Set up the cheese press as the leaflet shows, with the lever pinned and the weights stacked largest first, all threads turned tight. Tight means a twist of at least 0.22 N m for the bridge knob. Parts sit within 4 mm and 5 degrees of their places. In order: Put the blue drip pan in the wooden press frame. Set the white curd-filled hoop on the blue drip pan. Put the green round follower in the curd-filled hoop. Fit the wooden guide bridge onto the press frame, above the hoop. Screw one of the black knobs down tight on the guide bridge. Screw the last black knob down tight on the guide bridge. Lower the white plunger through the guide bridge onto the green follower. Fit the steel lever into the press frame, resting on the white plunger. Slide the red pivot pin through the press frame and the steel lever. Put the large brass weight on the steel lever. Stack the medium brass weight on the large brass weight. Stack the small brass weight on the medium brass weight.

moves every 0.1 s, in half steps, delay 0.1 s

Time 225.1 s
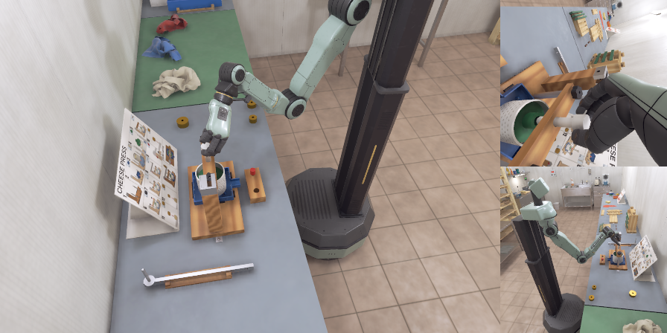C549 R456719465443582491516500401026t520533648i531578650m508578649r487552567e534727532

R500510500
R501510502
R501510502
R500510500
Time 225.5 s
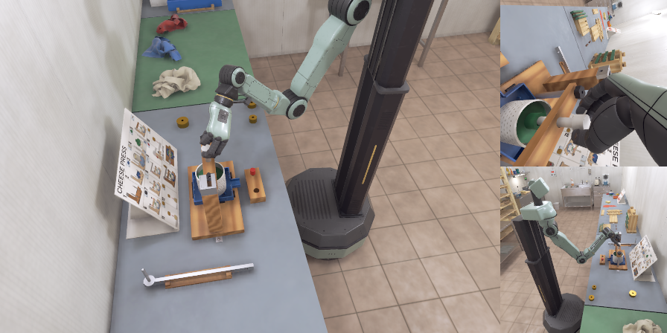C549 R456722465443582491516500401026t520533648i531578650m508578649r487552567e535728533

R500508500
R500504500
hold
hold
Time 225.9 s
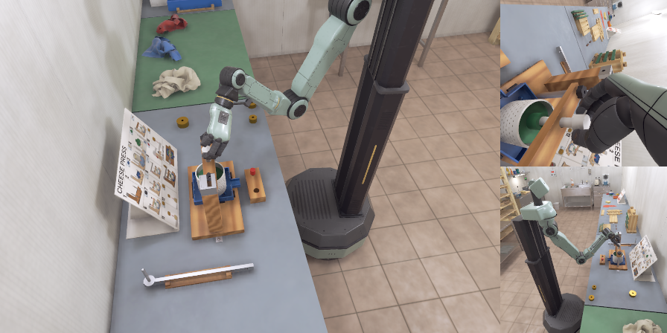C549 R456722465443582491516500401026t520533648i531578650m508578649r487552567e536728533

hold
Rt502516496i499491498m500492497
Rt500504499i500498499m500498499
Rt500499500i500501500m500501500
hold
Ri500501500m500501500
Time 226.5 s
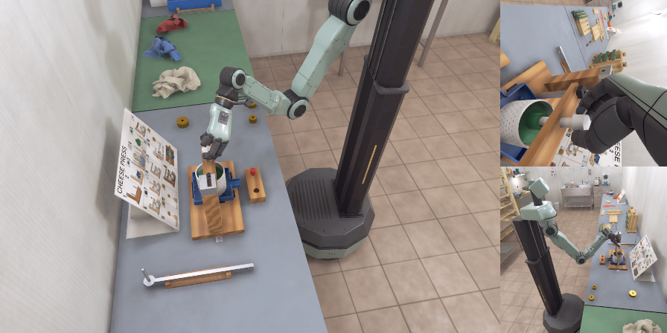C549 R456722465443582491516500401030t519531648i531580650m508579650r487552567e536728533

Rt501500500i500501500m500501500
R500502500t501497500i500504500m500504500
Rt500492500i500508500m500509500r500498504
Rr500497507
Rt499496500m500504500r500497509
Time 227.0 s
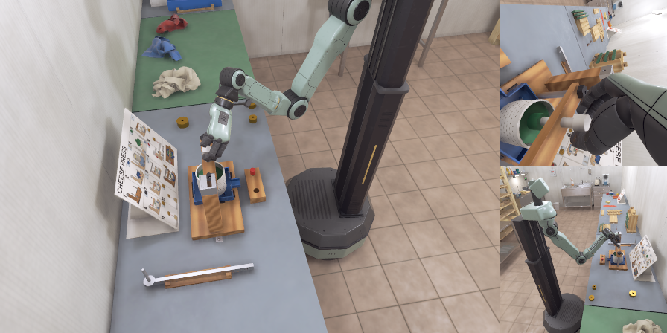C549 R456723465443582491516500401041t520526648i531586650m508586650r487550569e536728533

Rr500499507
Rt500501500r500500505
R506500501t500501500
R521500504
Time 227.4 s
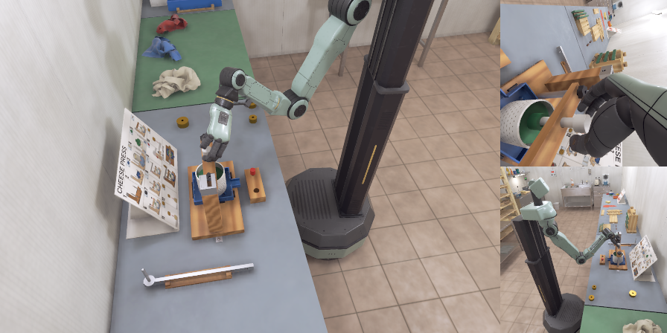C549 R457723465443582491516500401045t519524648i531588650m508588650r487549579e536728533

R536500507r500500501
R546498509
R542498507
R524500504
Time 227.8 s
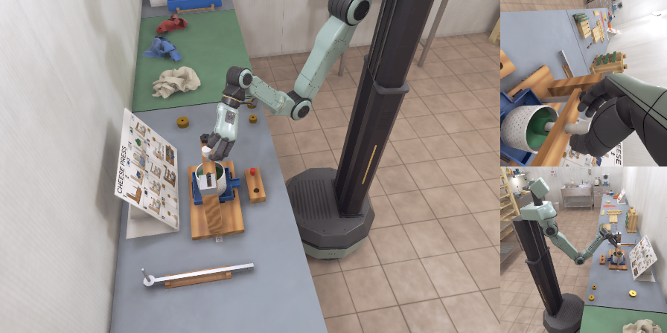C549 R464723467443582491516500401045t519524648i531588650m508588650r487549580e542731535

hold
hold
hold
R500500500
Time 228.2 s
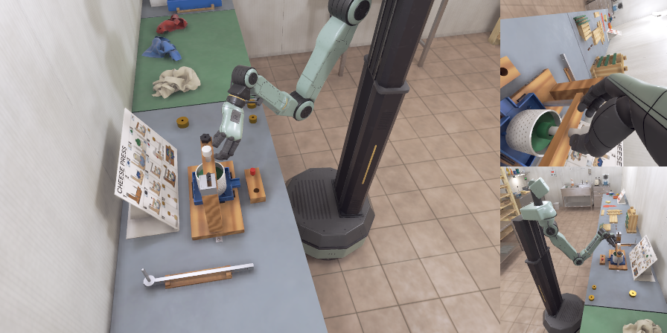C549 R466723467443582491516500401045t519524648i531588650m508588650r487549580e542732535

B500500504
B500500509
B500500516
B500500521
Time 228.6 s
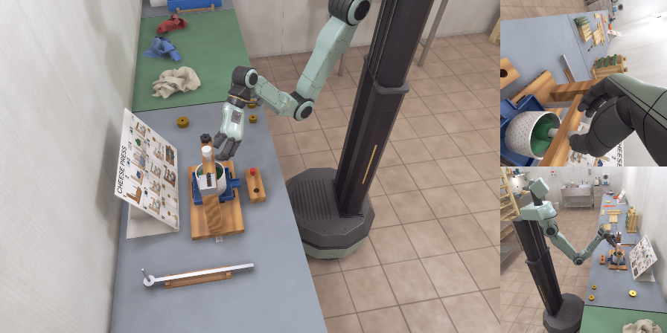C549 R468723465443582490517500402045t519524648i531588650m508588650r487549580e543732534

R502500499 B500500527
R502500499 B500500532
B500500537
B500500541
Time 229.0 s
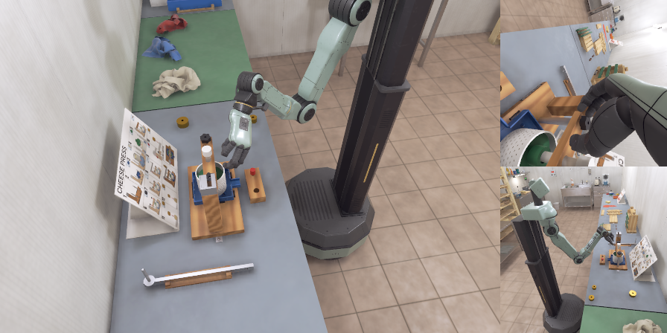C549 R478723451445582484527500404045t519524648i531588650m508588650r487549580e546732528

R502500499 B500500546
B500500550
B500500554
B500500558
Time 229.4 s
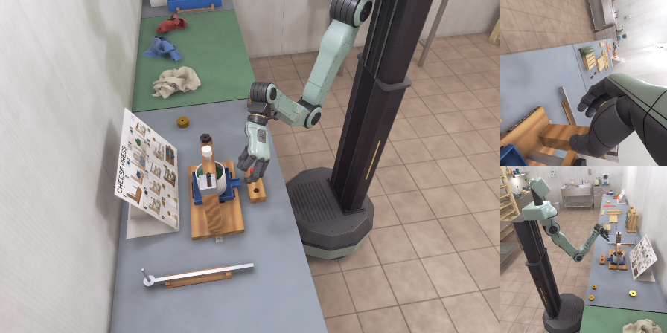C549 R497723434448582476542500409045t519524648i531588650m508588650r487549580e551732520

B500500561
R500500500500498500500 B500500563
B500500565
B500500567
